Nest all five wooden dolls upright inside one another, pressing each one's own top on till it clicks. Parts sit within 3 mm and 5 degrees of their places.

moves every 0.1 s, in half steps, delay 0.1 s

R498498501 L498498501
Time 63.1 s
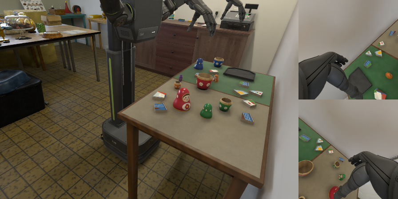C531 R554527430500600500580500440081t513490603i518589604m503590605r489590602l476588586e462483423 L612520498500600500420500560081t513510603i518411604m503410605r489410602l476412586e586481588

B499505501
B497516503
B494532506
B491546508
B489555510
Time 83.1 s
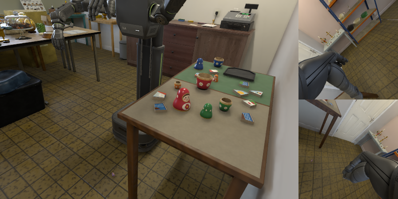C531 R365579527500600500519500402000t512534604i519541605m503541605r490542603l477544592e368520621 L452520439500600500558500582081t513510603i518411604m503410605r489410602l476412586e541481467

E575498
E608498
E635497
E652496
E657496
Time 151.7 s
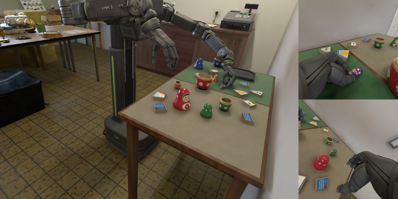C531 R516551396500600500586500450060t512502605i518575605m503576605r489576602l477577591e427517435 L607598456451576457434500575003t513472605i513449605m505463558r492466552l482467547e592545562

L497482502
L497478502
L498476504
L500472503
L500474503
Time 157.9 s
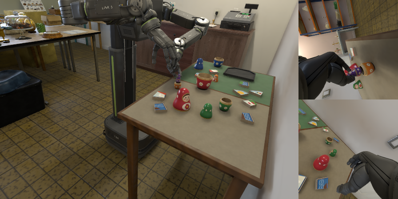C531 R516551396500600500586500449060t512502605i518575605m503576605r489576602l477577591e427516435 L542585449544554428584502554003t513472605i513449605m505463558r492466552l482467547e587539548

L500534503
L500528503
L500520503
L500512503
hold
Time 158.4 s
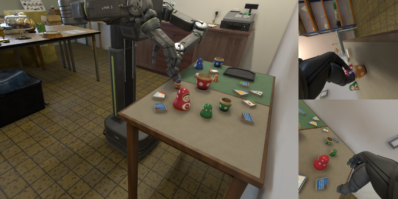C531 R516551396500600500586500449060t512502605i518575605m503576605r489576602l477577591e427516435 L542590449544554428584502554003t513472605i513449605m505463558r492466552l482467547e586543549

hold
hold
Rt500505500i500496500m500496500r500496500l500496501 L500500503t501498499i500502499
Rt501505500i500497500m500499500 Lt501500500i500501500
Rt500502500m500498500r500498500l500499500 L500498503t500501500i500499500
Rt500502500i500498500m500499500r500499500l500499500 L501492502t500502500i500498500
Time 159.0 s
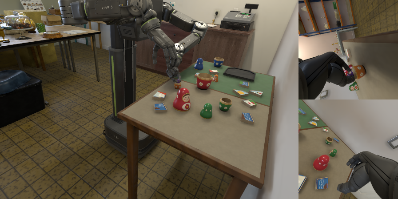C531 R516551396500600500586500449054t513506605i517573605m503574605r489572602l477574592e427516435 L542591449544554428584502554004t512472605i513448606m505464558r492466552l482467547e585544549

Rt500507500i500496500m500497500 L500476503t500503500i500497500
Rt500502500i500499500m500499500l500499500 L500454503t500503500i499497500e508456491
Rt500499500m500499500 L500422503t500508500i499492500m500500502r500500501l500500501
Rt500497500 L501396504500496503500t501512500i500488500r500500502
L507376510500484510500i500490500l500501502
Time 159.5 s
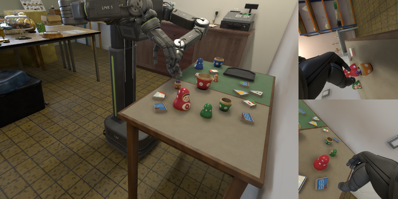C531 R516551396500600500586500450051t512508605i517571605m503572605r489572602l477573592e427517435 L542581449544554428584502554016t512480605i512440605m505464560r492466553l482467547e587535548

L515368517501472519500m500500502r500500502l500501502
Re503500498 L529370533501462524500t500503500m500500502r500500502l500500501e519426523
L545382549500458527500l500500501
L563402566501456529500
R502498506 L578424579501456529500
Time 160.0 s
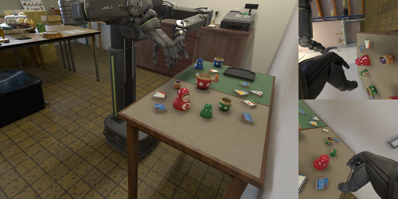C531 R516551396500600500586500450051t512507605i517571605m503572605r489572602l477573592e427517435 L548558455551562440569514572025t513487605i512434605m505464562r492466555l482467549e592521553

R517502520500498500500 L588446589501456529500
R536506538500496500500 L596464593501456529500e537488602
R562514561500492500500 L598476597501456529500
R581518580500490500500e550478481 L599482598501456529500
R595522592500490500500e559466479 L600486600501454529500
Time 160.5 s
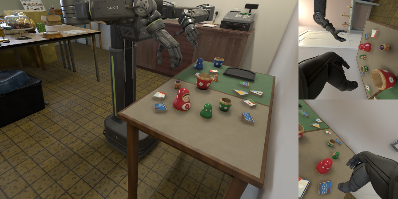C531 R524552403499600500588500452051t512507605i517571605m503572605r489572602l477573592e431515434 L566550473553572455542524588026t513487605i512434605m505464562r492466555l482467550e599519572

R599524598500490500500e572468477 L600486600501454529500
R600526600499488498500e583468479 L600488600501454529500
R602526602499488498500 L600488600501456529500
R602526602502488499500 L602488599501456529500
R603524600502488499500 L600486600501456529500
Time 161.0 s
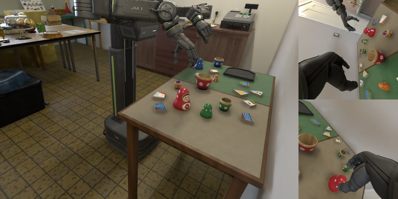C531 R543558421499600499591500459051t512507605i517571605m503572605r489572602l477573592e447509429 L586548492548583471509528596026t513487605i512434605m505464562r492466555l482467550e601518595

R603524600502488499500 L600486600502456530500
R603524600499488498500e619480500 L600486600502456530500e480488599
R602526602499488498500e624482506 L600486600503456528500
R602526602499488498500 L600486600503456528500
R600526600502488499500 L599486598503456528500
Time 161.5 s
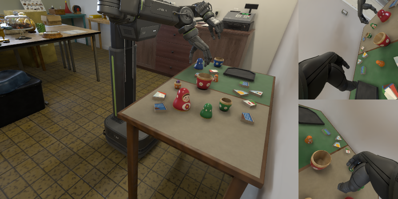C531 R564563440499600499594501466051t512507605i517571605m503572605r489572602l477573592e470505429 L605546512537592485475525594026t513487605i512434605m505464562r492466555l482467550e596517614

R600524600502488499500 L601484597501456529500
R602524599502488499500e625504535 L601484597501456529500
R602526599500488497500e624506543 L599486598501456529500
R602528599500488497500 L599486598501456529500
R599532598500488497500 L599486601503456528500
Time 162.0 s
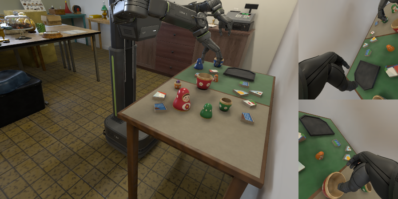C531 R584568460499600500597501474051t512507605i517571605m503572605r489572602l477573592e494506436 L625544531521598495445516582026t513487605i512434605m505464562r492466555l482467550e591517626

R597542595499488498500 L599484598503456528500
R589554588499488498500 L598486597503456528500
R572570571499490498500e584548557 L589488588502460526500
R552578551500492497500e564550547 L577488578501464522500
R528562529500494497500 L552490554501476514500
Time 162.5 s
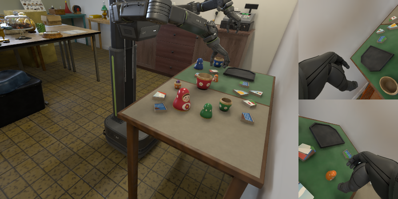C531 R601579476499600500598501481051t512507605i517571605m503572605r489572602l477573592e513514447 L643541549503600499423503563026t513487605i512434605m505464562r492466555l482467550e589516629

hold
hold
hold
R496500498500500500500
hold
hold
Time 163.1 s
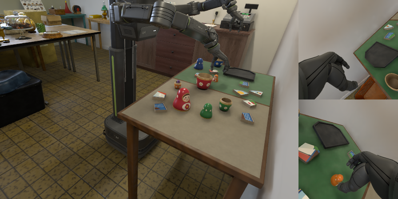C531 R603584477500600500598500483051t512507605i517571605m503572605r489572602l477573592e515516449 L647541553500600499419500559026t513487605i512434605m505464562r492466555l482467550e589516629

hold
R497498500
R496498498 L496498498
L495498496
R496498498
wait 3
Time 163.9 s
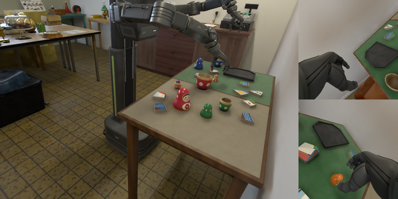C531 R603584477500600500598500483051t512507605i517571605m503572605r489572602l477573592e515516449 L646541553500600500419500559026t513487605i512434605m505464562r492466555l482467550e589516629

R494520499t500505500i500495500m500495500r500495500l500494500
R494540499
R494556499i500495500m500495500r500495500l500495500
R496556498t500504500i500496500m500496500r500496500l500498500
R497540500i500498500m500499500r500497500
Rt500501500i500498500m500499500l500499500
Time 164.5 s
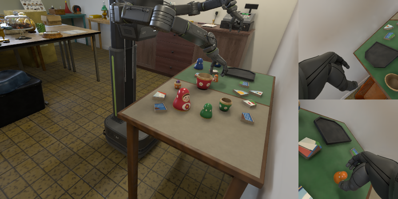C531 R602592477500600500598500483040t513513605i517565605m503566605r489566602l477567592e515522449 L646541552500600499419500559026t513487605i512434605m505464562r492466555l482467550e589516629

Rt500502500
Rt500507499i500496500m500497500
Rt500502500i500499500m500500501
Rt500499500i500501500m500499500
Rt500501500i500498500m500498500r500497500l500497500
